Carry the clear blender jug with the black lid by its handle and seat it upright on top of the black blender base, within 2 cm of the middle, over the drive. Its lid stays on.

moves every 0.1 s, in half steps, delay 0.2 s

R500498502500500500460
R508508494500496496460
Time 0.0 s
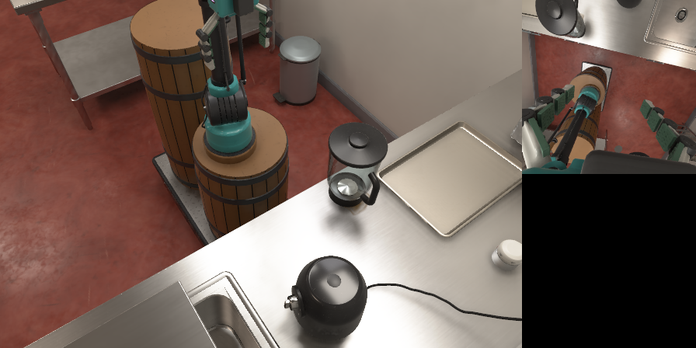C552 R485631431500600500416500446116

R519522483499490488460
R531534474497484480500
R540546464497480476460
R546554458497478474460
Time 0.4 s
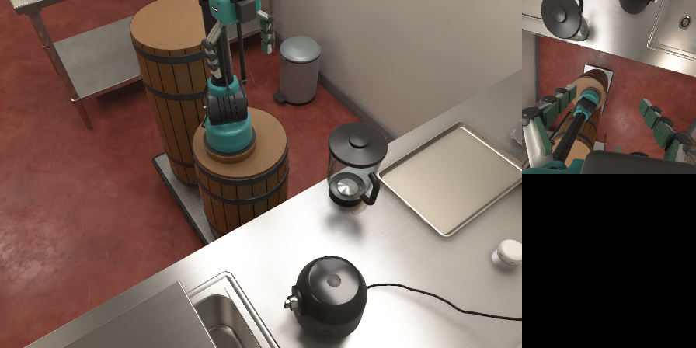C552 R489636428508600500420507440100

R550558454497478472460
R554560453497478472469
R557564451497478474500
R557564451497478474500
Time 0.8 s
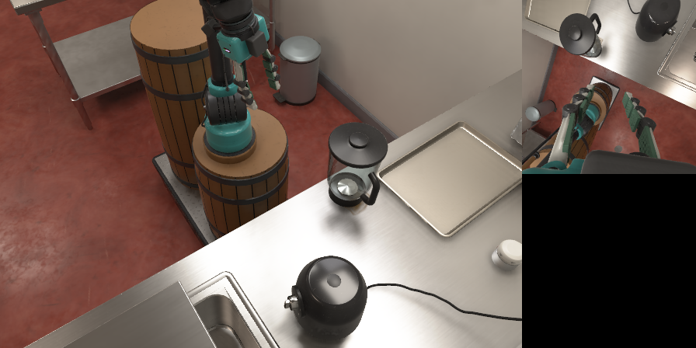C552 R501649417528596502434521428042

R557564451497480474500
R556564453497482476500
R556564455497482476500
R556564453497480476500
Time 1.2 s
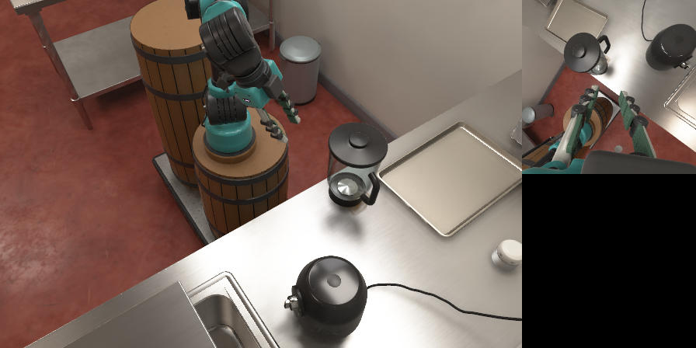C552 R513664407545589506451530418040

R558566455497480478500
R560566457497480478500
R560564459497482476500
R562564461499480476500
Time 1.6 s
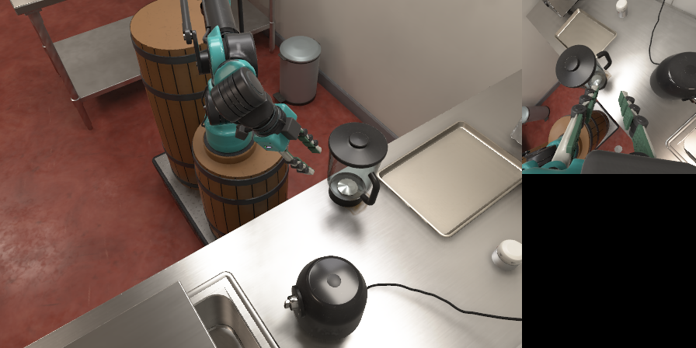C552 R526679397558580513470536412040

R564566465499480476500
R561564473497480476500
R557556481497480476500
R549544490497482478500
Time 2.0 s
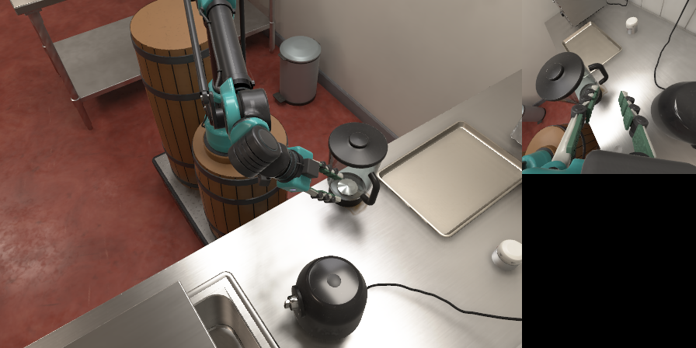C552 R540694389570568522490539408040

R536530500497486482500
R522514505499490490500
R508502504500496496500
hold
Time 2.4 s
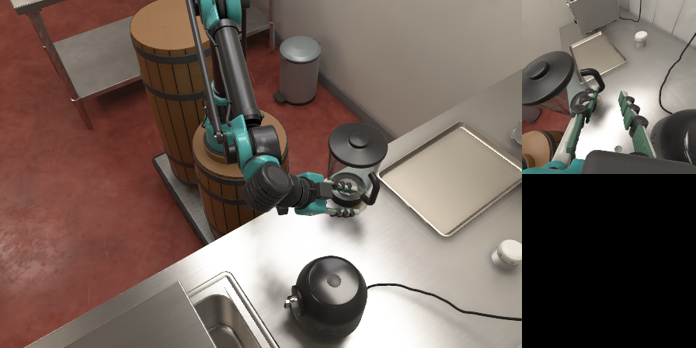C552 R548701388575559529506538408040

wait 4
R502496502
hold
R500496504
hold
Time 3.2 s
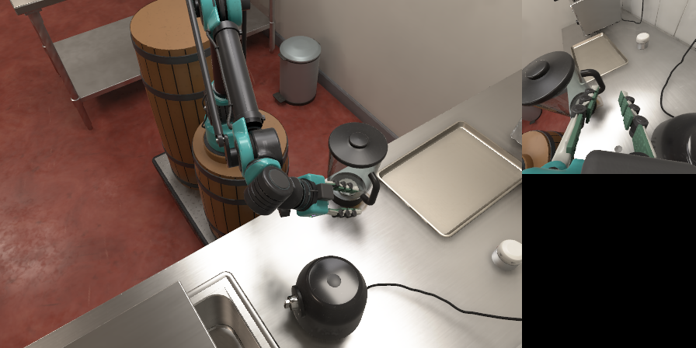C552 R548701388575559529506538408040

hold
R511506515
R523518529
R532526538
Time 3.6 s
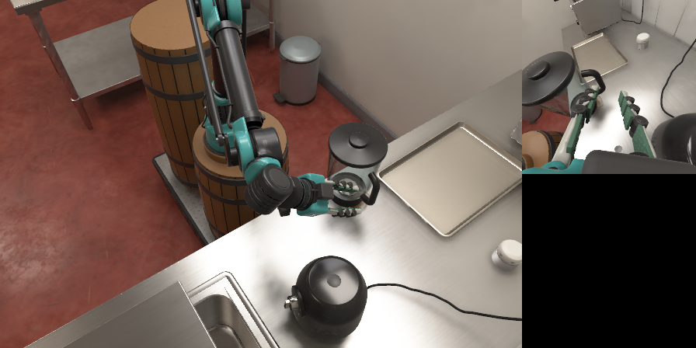C552 R548701388575559529506538408040

R536530542
R542534540
R546536536
R545534528
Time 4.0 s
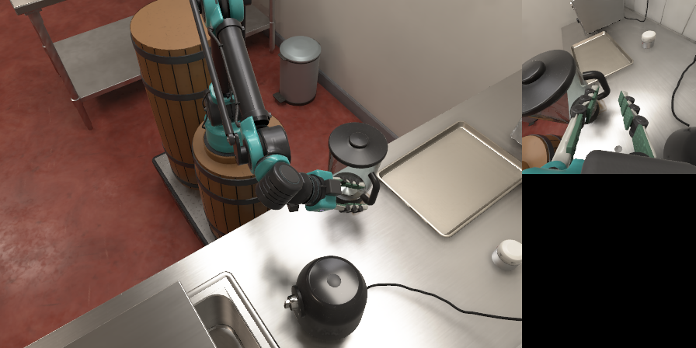C552 R555708396576559529506538408040

R541530520
R533524516
R523516511
R514506507
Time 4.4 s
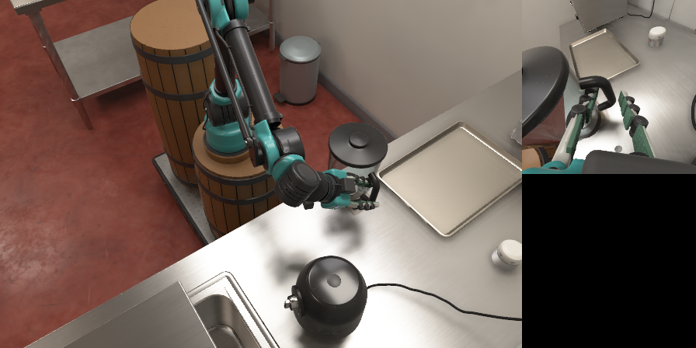C552 R565716402575559529506538408040

hold
hold
R498498502
hold
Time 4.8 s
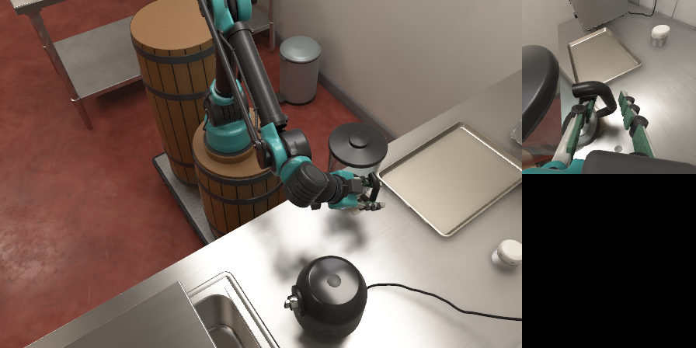C552 R568717403575559529506538408040

hold
R500496502500500500486
hold
hold
R500498502
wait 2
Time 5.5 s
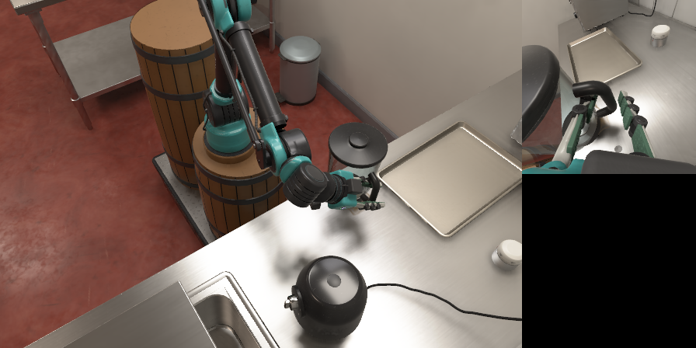C552 R567717403575559529506538408031

R500490502
R500476502502500500495
R500464502502500500500
R498458504
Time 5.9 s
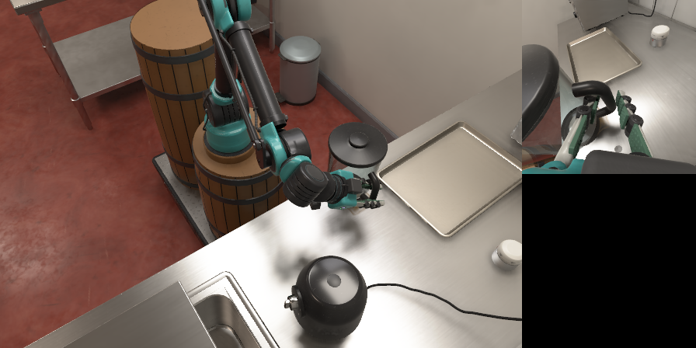C552 R568717402576559528506537407030

R498462502
hold
R498490502
hold
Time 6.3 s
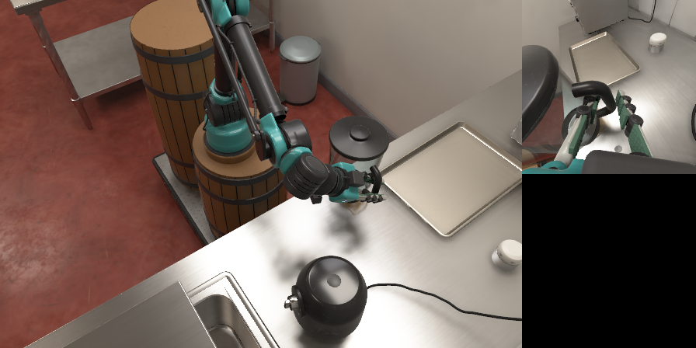C552 R568710402576559528506536407029

R498494504506500502500
R498494502508500502500
hold
R498494502506500502500
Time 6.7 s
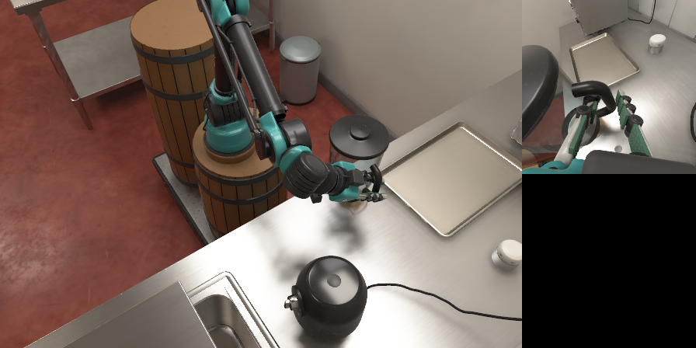C552 R568710403576559528506536407029

R498494502506500502500
hold
R498484500
R498466498
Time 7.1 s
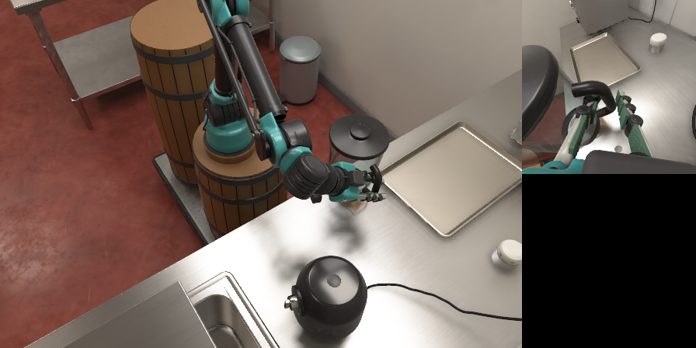C552 R567710403576559529506538408029

R494448492506502502500
R489438483506506502500
R478434469504512500500
R466432454504522500500
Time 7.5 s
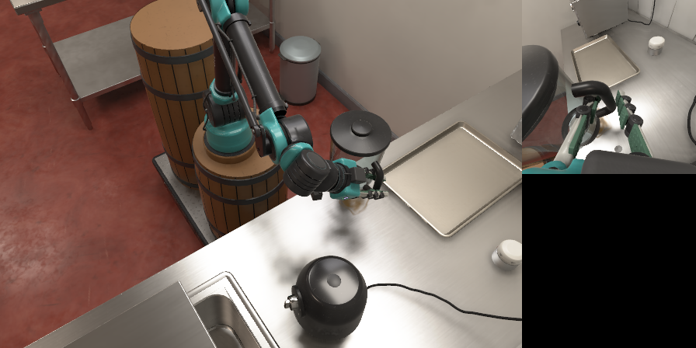C552 R567703401575559528505538408029

R459432446504530500500
R455436444504534500500
R453442442504534500500
R453448442504534500500
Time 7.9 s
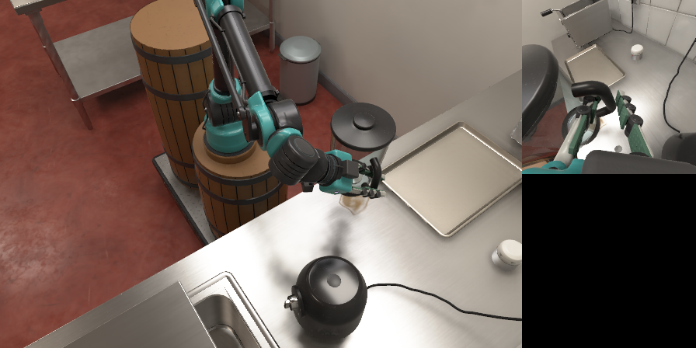C552 R559689390579559514488538408029

R451452441504534500500
R451456441504536500500
R451460443506536500500
R451462443504534500500
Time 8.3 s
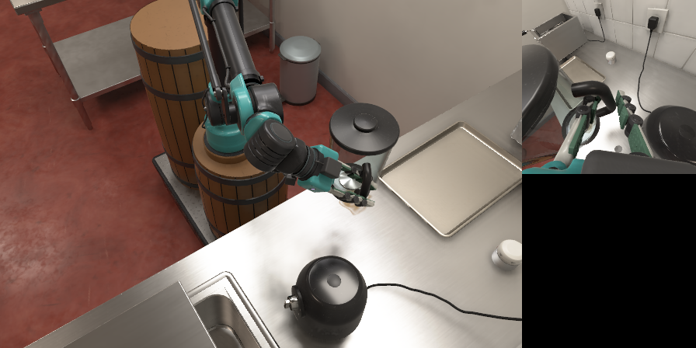C552 R549679376580560494465537414029

R451466443504534498500
R451468445504536498500
R451472447504536498500
R453476448502534498500
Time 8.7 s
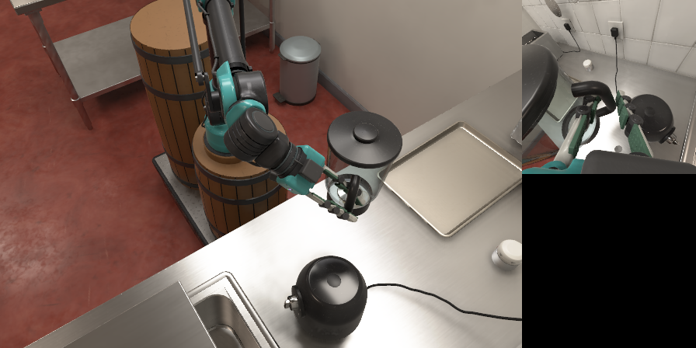C552 R539672363576560474444538426029

R453480446502534498500
R455482448504534498500
R455484448504536496500
R455490448502536496500
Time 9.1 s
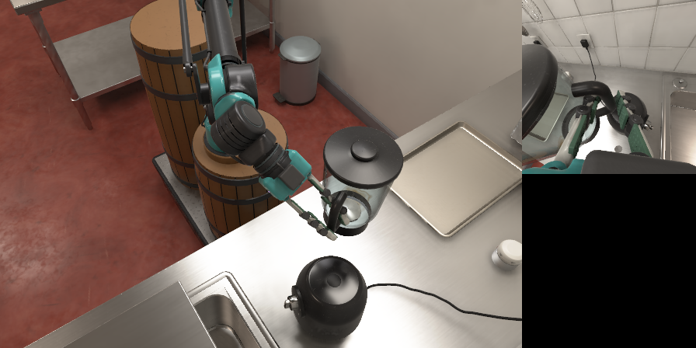C552 R528668351566560455427537442029

R458496452502534496500
R462500456502532496500
R466504460502530498500
R472510467502526496500
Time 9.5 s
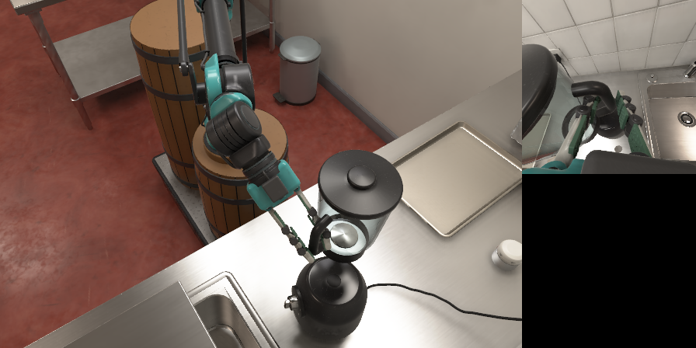C552 R519668339552561440415537463029

R479516473502518496500
R487518477502510496500
R493514488
R498504498
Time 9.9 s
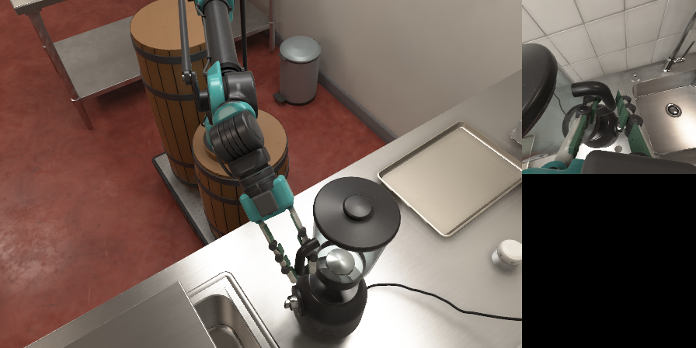C552 R513672331541561432409536477029

hold
R502492504
R500492504500500494500
R500492504500500492500
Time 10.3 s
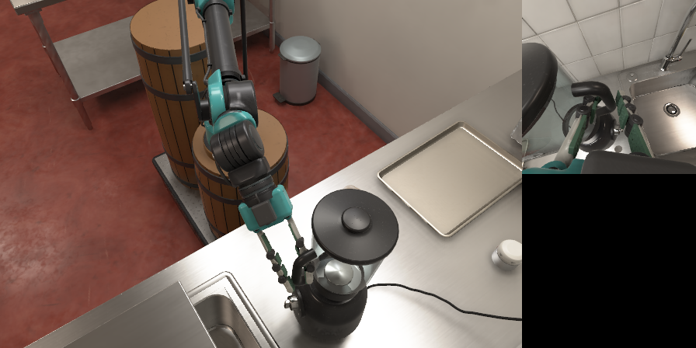C552 R513674330540561432409536478029

R500492504500500492500
hold
hold
R500494506502500494500
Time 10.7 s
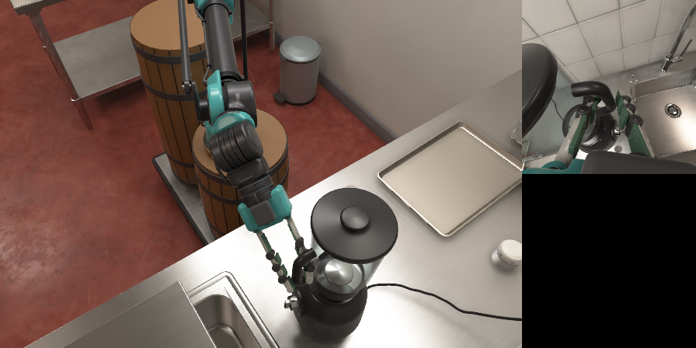C552 R512674329542559431410537478029

hold
R498502502
R496512500
R496516502
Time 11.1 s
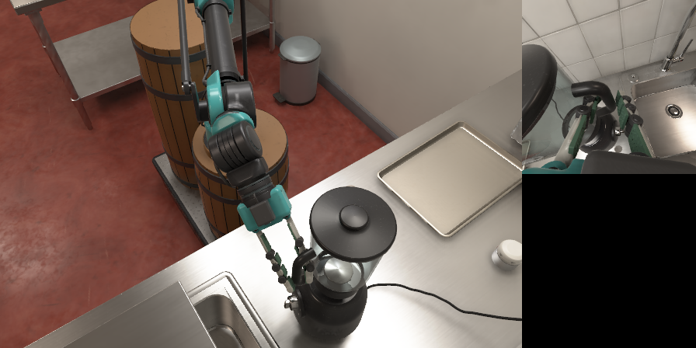C552 R512674330542559431410538478029

R496512504502500494500
R498508504
R500506502
hold
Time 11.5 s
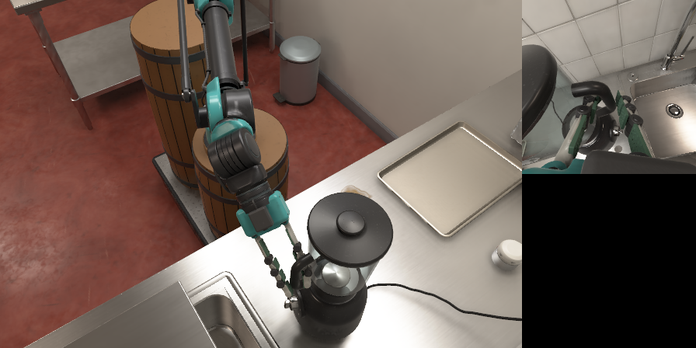C552 R511678329542559431410538477029

hold
hold
hold
hold
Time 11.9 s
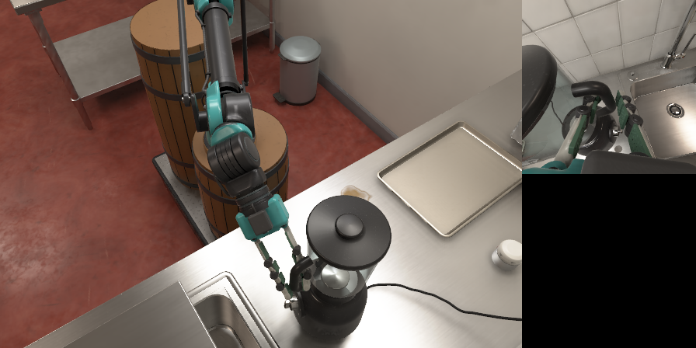C552 R512680329542559431410538478029

R502492506
hold
R500492506
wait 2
R502496504500500500510
hold
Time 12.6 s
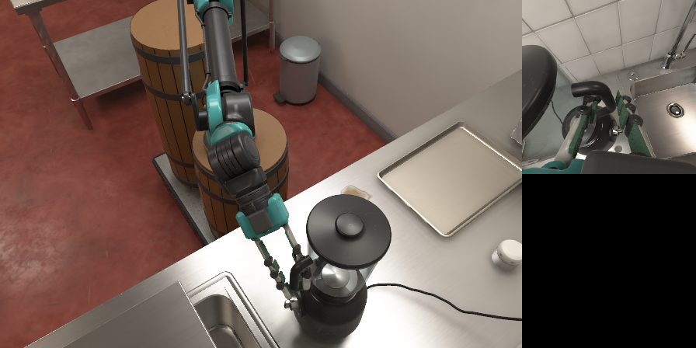C552 R512680329542559431410538477029

hold
hold
hold
R500498502
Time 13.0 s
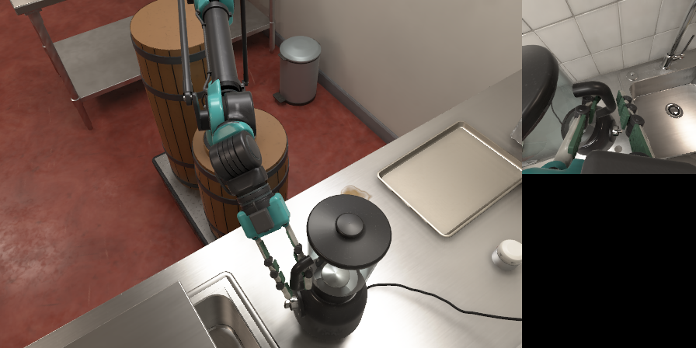C552 R512679329542559431410537477040

R500496504
R493486516
R485476527
R476466541
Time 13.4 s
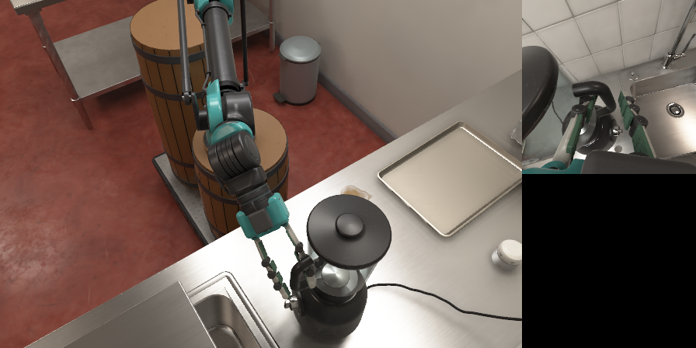C552 R511679330542559431410538478040

R468460548
R451462554
R437466555
R432478547
